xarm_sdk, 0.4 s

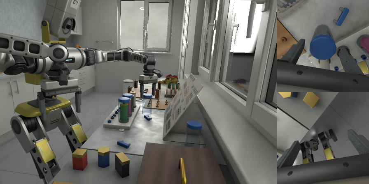R 361 -240 181, 0 0 -100, -30 -95 0, 110. L 409 353 130, 0 0 -100, -42 -91 0, 80. Base. Camera 895 -660 420, -46 85 -24, 87 49 3
right.set_servo_cartesian([360.7, -239.5, 181.1, -179.9, 0.2, -17.3])
right.set_gripper_position(850)
left.set_servo_cartesian([408.8, 353.2, 129.6, 180.0, 0.0, -24.8])
left.set_gripper_position(618)
base.move(0.0, 0.0, 0.0)

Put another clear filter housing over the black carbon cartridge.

left.set_servo_cartesian([408.4, 353.0, 120.4, 180.0, 0.0, -24.9])
base.move(-0.2, 0.0, 0.0)
